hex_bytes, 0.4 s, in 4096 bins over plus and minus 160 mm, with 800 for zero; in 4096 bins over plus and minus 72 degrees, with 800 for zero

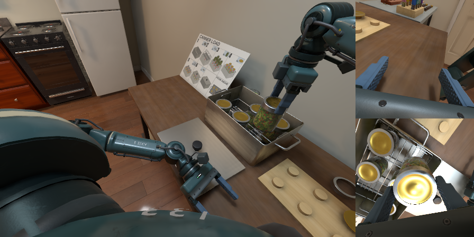R 300 270 361, -2 100 0, -28 0 -96, 70. L 129 465 132, 67 27 -69, -72 1 -70, 88. Base. Head 33 43. Camera 521, 0 68 73, 100 0 0

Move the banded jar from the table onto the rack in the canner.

8127F889D800800800735800800800800800800345800800800800800
